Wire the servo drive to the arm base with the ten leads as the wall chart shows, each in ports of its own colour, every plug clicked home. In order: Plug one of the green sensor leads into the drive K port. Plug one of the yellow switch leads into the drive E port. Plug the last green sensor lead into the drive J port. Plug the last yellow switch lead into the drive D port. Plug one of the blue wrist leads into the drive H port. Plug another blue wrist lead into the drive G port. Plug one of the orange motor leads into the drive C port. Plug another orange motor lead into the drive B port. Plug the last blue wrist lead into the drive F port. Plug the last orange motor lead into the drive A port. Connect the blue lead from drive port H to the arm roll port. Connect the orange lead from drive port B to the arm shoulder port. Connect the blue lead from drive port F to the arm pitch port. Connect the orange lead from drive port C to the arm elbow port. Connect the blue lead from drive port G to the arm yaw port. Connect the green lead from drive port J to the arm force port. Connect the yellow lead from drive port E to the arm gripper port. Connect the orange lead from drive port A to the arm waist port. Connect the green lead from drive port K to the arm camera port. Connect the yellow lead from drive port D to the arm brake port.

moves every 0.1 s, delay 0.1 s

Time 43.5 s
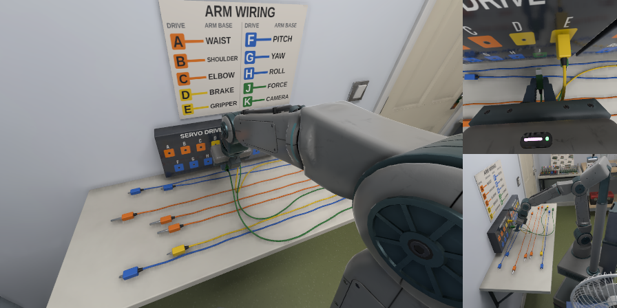C536 R497603377484588545594500534013e538527273 E506536

R497501507
hold
hold
hold
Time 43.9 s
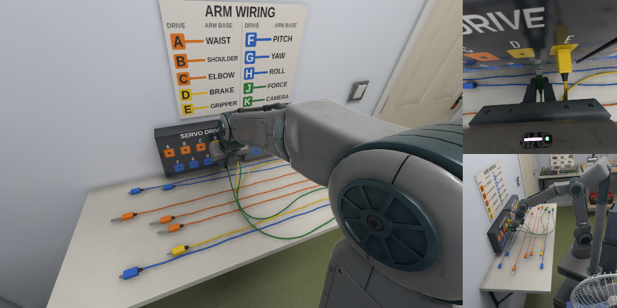C536 R496604380484588546594499534013e537528275 E506536

R500500500
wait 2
R501501502499500500500
R501502503
R500502504
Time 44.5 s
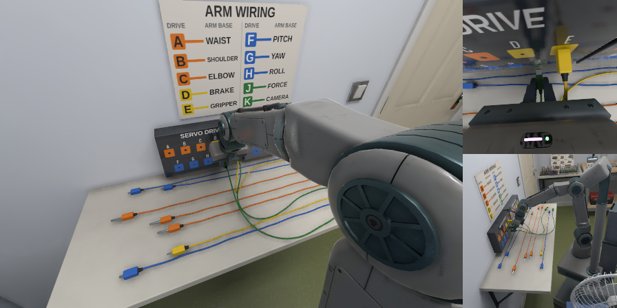C536 R496604381484588545594499534013e537528275 E506536

R499501503
R499500504
R498500506
R497500509
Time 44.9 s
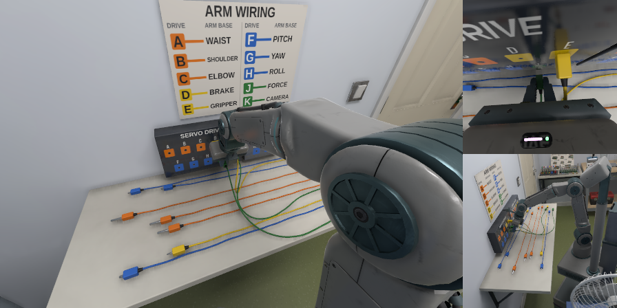C536 R496604382484588545594500534013e536528277 E506536

R496500512
R495500513500500500500
R495500514
R495500512
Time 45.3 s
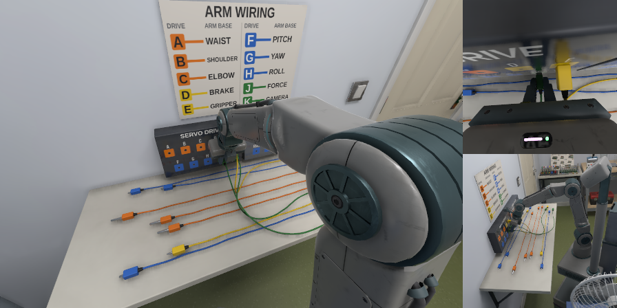C536 R495604386485589544594499534013e534529281 E506536

R497500509
hold
hold
R498500504502500501510
R500501500502500501513
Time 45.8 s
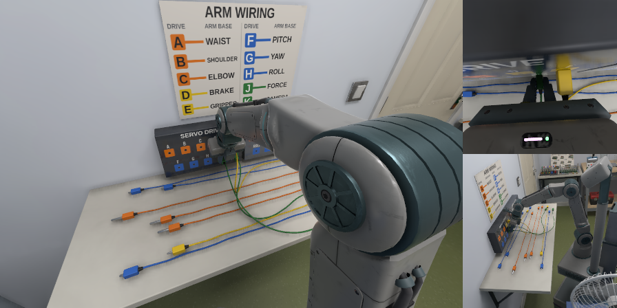C536 R494604387485589543594499534018e533529282 E506536

R502501496
R502498496
R501490494
R502482487500498500500
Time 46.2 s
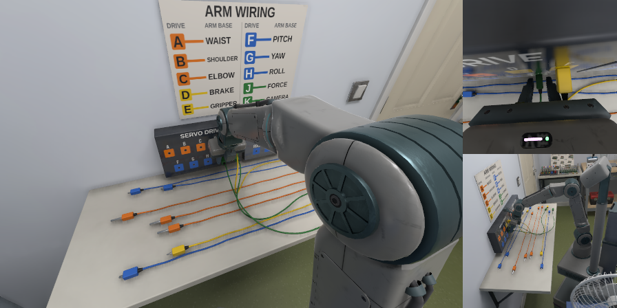C536 R495604386485588545594500534026e534529280 E506536

R502477471500491500500
R501478456500483500500
R498482444501477500500
R496488439501473500500e532499457
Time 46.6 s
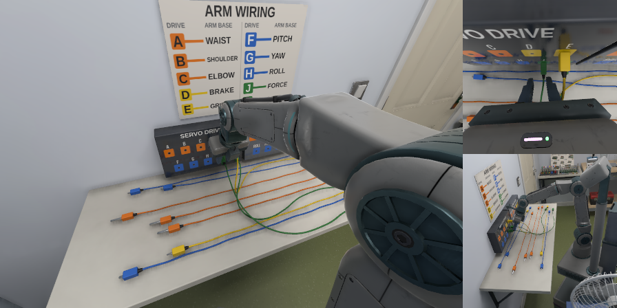C536 R495595372477588542587499548026e543527264 E506536

R494494439500471500500
R493497441499470500500
R492500445499470501500
R490502448500470501500
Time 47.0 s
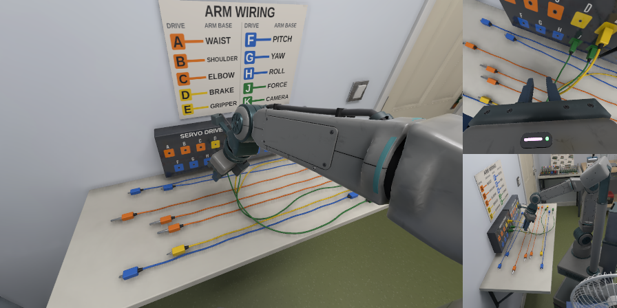C536 R493592350464588532565499576026e553527253 E506536

R489505454500470500500
R487508459499470500500
R484511464499469500500
R483513468499470501500
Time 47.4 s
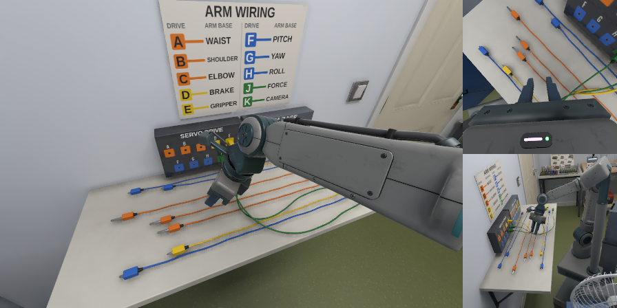C536 R488595329453587512522499597026e563529248 E506536

R482516471499470501500
R481518473499471501500
R479520475499474501500
R479521478499479500500
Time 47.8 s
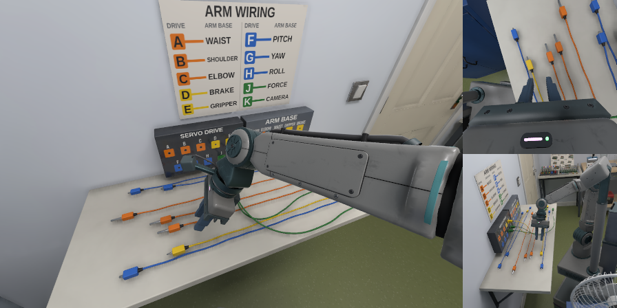C536 R481601318451587493485499599026e561529253 E506536

R484518486500487500500
R488513492500494500500
R493508496
R495505498
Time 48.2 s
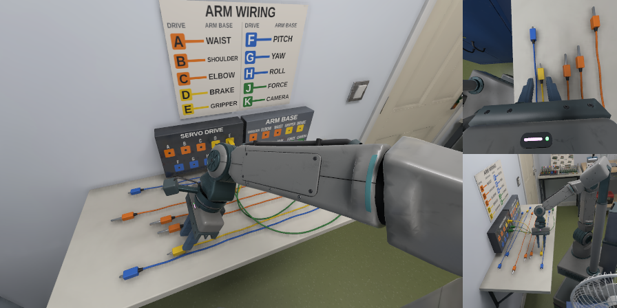C536 R473608311454587483464499593026e555527259 E506536

R498503499
hold
hold
hold
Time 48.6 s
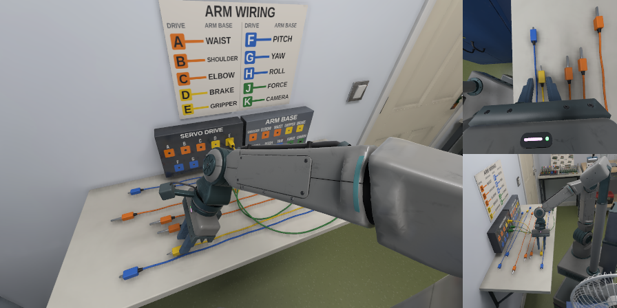C536 R473610311454587483464499593026e554527259 E506536

hold
R495502502499501500500
R491504504
R492508503
R497510501
R499511500
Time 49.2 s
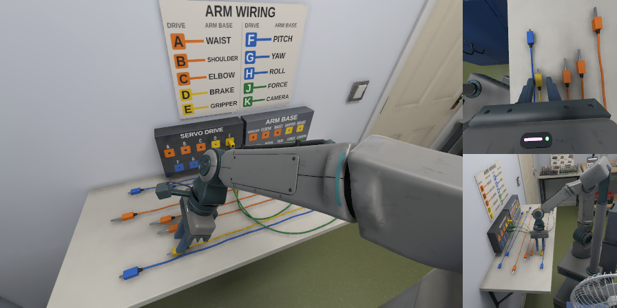C536 R470612312454587482465500594026e551527261 E506536

R499511500
R499507499
hold
R500500500
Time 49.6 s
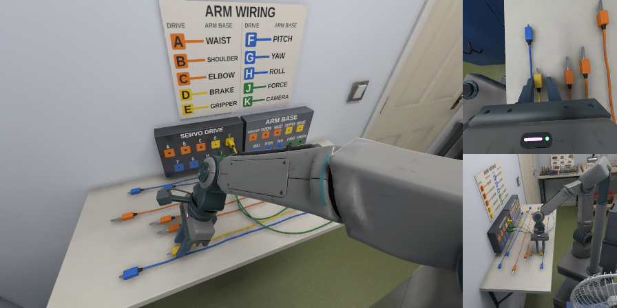C536 R470616312454587482465500594026e549527262 E506536

R500500500500500501474
hold
hold
hold
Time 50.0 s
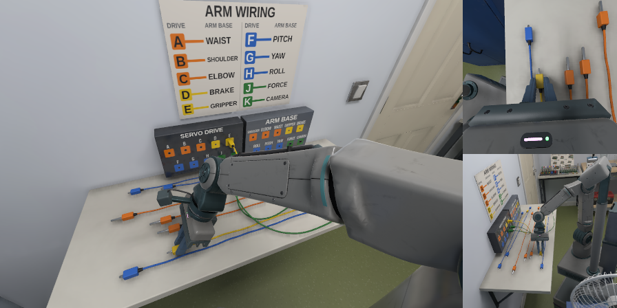C536 R469616312453586482465500594015e550527262 E506536

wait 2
R500488501
R501475503500502500500
R505462510500508500500
R508455519500516499500e520502490
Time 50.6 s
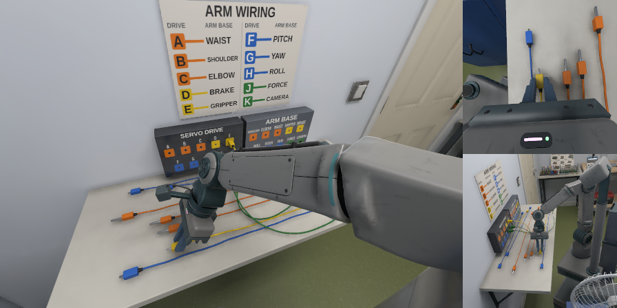C536 R470609313452586484467500594015e553527259 E506536

R512454528500523499500
R515459534500527500500
R516465537501529500500
R516470538501530500500
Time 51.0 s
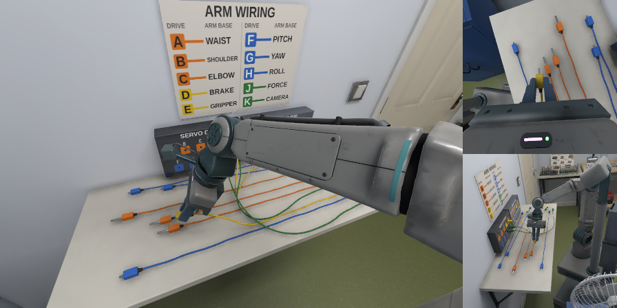C536 R474593323450587497495500600015e558528256 E506536

R516476538501530500500
R517482537500530500500
R517488537500530499500
R517493538501531499500
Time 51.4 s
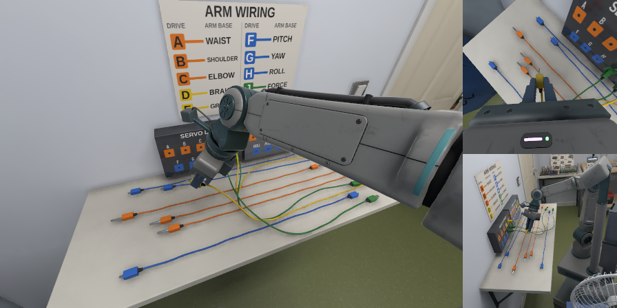C536 R481582338453587518537500593015e557528253 E506536

R517500538501531500500
R517504538501530500500
R516508539500530500500
R515509542500529500500
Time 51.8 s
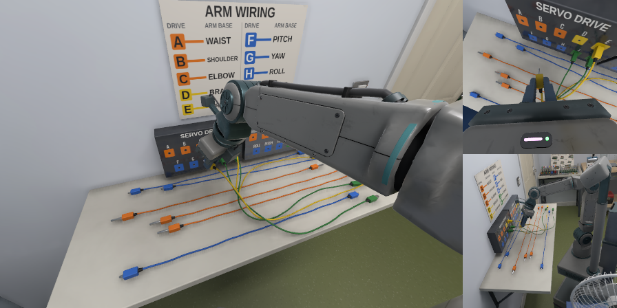C536 R490582356468587538577500564015e550527257 E506536

R510510543500525500500
R505509542501520499500
R499506533500511499500
R496503522500504500500
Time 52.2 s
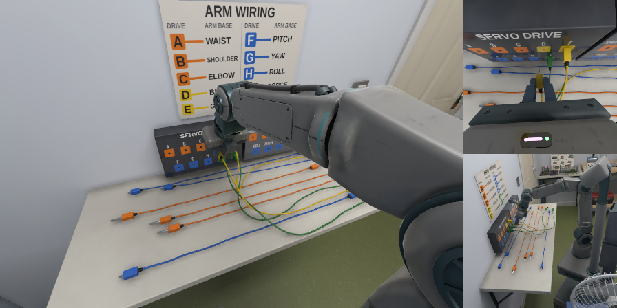C536 R493585371482587546593500538015e543527265 E506536

R497501512
R498501506
R499500503
hold
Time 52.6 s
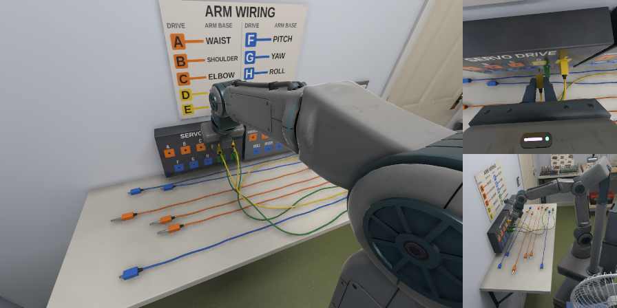C536 R492586378483587547594500534015e539527271 E506536

hold
hold
hold
hold
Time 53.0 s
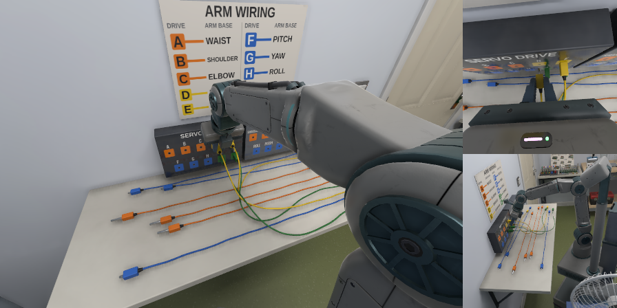C536 R492586378483587547594500534015e539527271 E506536

R500502501501501500500
R500503502501501501500
R500502503
R500501503
R499500504
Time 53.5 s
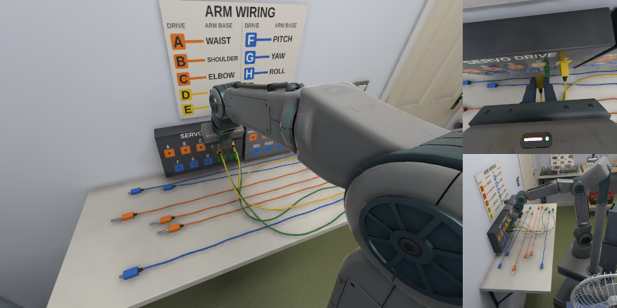C536 R492587379483586548594500534015e538527272 E506536

R498500506
R497499509
R496500512
R495500514
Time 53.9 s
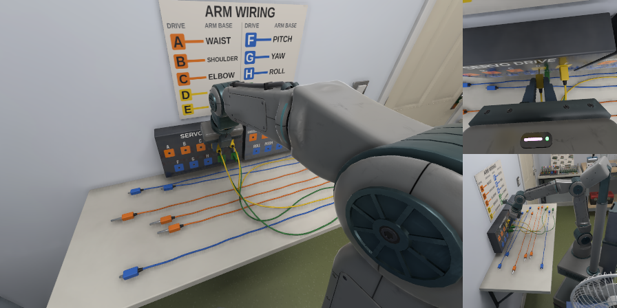C536 R491587381483586547594500533015e537528274 E506536

R495500515
R495500513
hold
hold
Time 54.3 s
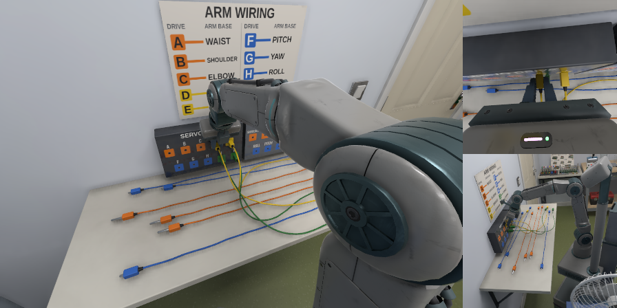C536 R490587385484587546594500534015e534528278 E506536

R498500504502500501508
R500501500502500501511
R500501499
R501498497
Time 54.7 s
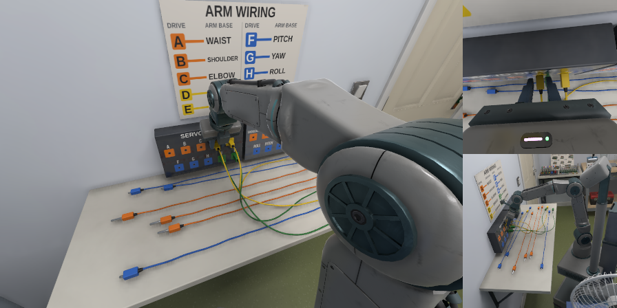C536 R490587384483587547594500533026e536528276 E506536

R501489494
R499481489501498500500
R489475480503491500500
R475475474505483499503
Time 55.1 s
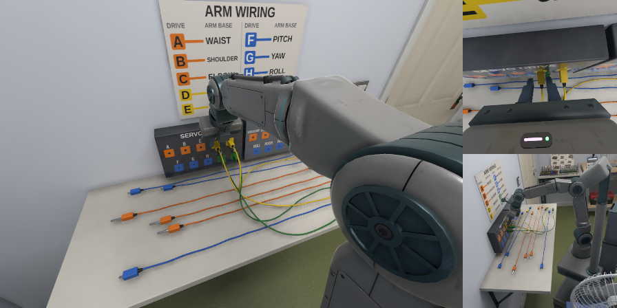C536 R490582381482586547593500536026e537528274 E506536

R462482471506477499500
R455490472507474500500
R453499475507473501500
R451507477507472501500
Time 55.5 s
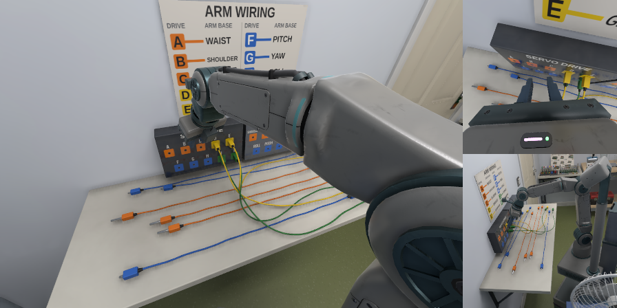C536 R474575369467582547577494564029e540527267 E506536

R450516480507472502500
R449524482507472503503
R451532486506474504500
R453537488505475504500
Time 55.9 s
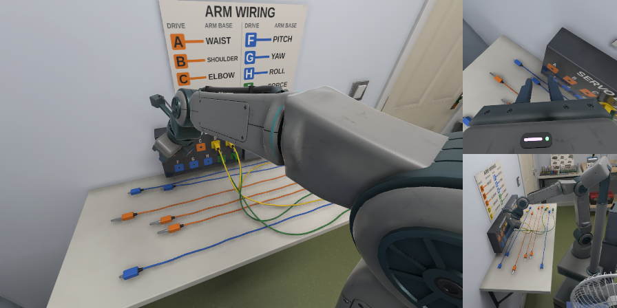C536 R453583361448576538546488588032e538527269 E506536

R454541490505476504500
R456540492504478504500
R462536495503483504500
R469530498502488503500e479510523
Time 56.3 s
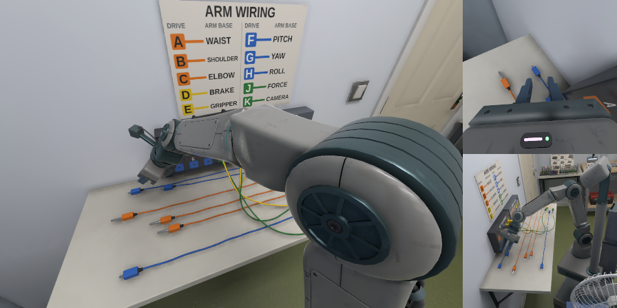C536 R432601357433571522514483597032e527530281 E506536

R479522500501493502500e483508517
R486514501
R493508502500499501500
R496504501
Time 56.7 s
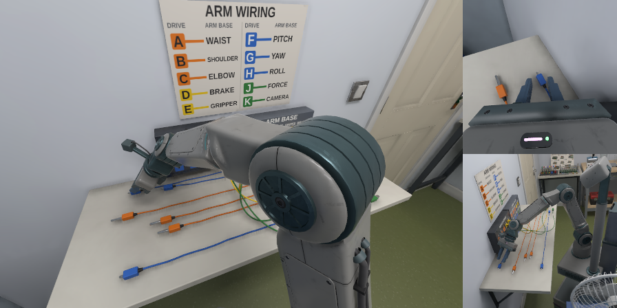C536 R425608357431570518508482598032e522533287 E506536

R498502501
hold
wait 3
R496504504500501500500
R492507507499502500500
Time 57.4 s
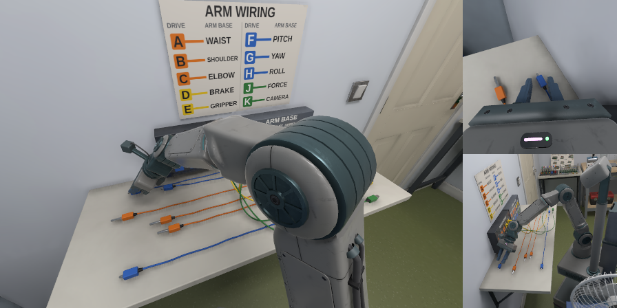C536 R425608357430570518508482598032e521533287 E506536

R492511506
R497511503
R499511502
R499510502
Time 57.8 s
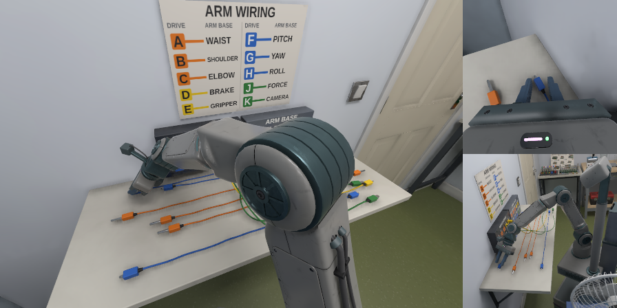C536 R422612360431570519509483598032e519535290 E506536

R499507501
R500503500
hold
hold
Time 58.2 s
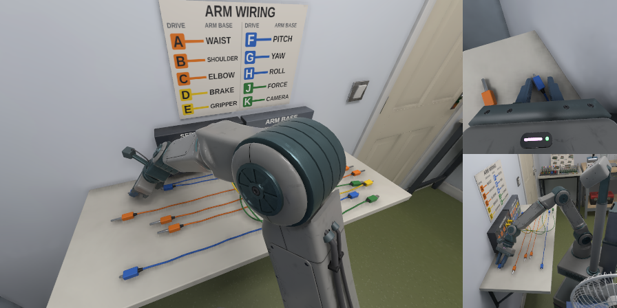C536 R422615360431570519509483598032e518536292 E506536

R500500500500500500468
hold
hold
hold
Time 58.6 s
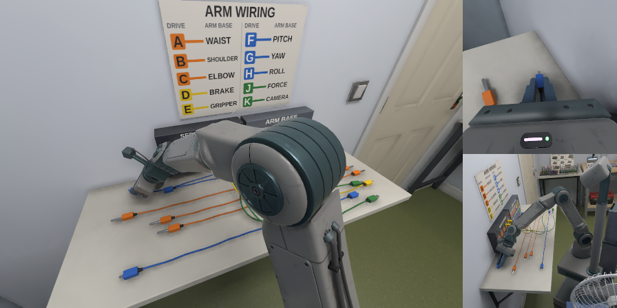C536 R422615360431570519509483598015e518536292 E506536

hold
hold
R501489498
R503478495500501500500
R513468489500505500500
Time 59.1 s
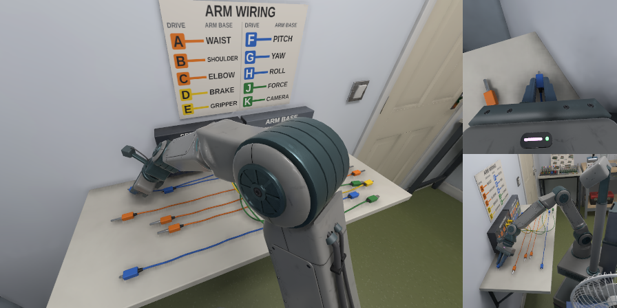C536 R422611359431570519510483598015e519534290 E506536

R526467484499511499500
R541471479498516500500
R550479477497520500500
R556486478496523500500
